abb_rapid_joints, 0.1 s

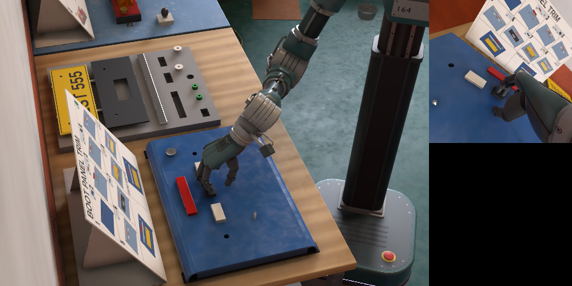R joints 9 21 4 99 -10 -87 55, 505 -386 62, 2 -1 -100, 51 -86 1, 31, tips 15 24 125, 24 70 125, 7 69 125, -10 40 66, -21 39 59. Torso joints 760. Base. Camera 1623 -111 1271, -71 -18 -68, -26 97 1
MoveAbsJ [8.5,21.3,4.4,99.4,-10.0,-87.1,54.6], vmax, fine, tool0;
g_MoveTo 31.3;
Set_thumb [14.6,23.5,124.5];
Set_index [23.7,70.2,125.5];
Set_middle [6.6,69.5,125.0];
Set_ring [-10.0,40.0,65.9];
Set_little [-21.4,39.1,59.3];
Set_torso [759.6];
Set_base [0.0,0.0,0.0];

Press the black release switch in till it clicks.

MoveAbsJ [8.2,20.9,4.2,97.6,-10.0,-85.6,54.9], vmax, fine, tool0;
g_MoveTo 32.0;
Set_thumb [14.8,23.0,124.6];
Set_index [23.8,70.7,125.7];
Set_middle [6.7,70.0,125.5];
Set_ring [-10.1,40.0,66.0];
Set_little [-21.2,39.1,58.7];
Set_base [-0.1,0.1,0.0];
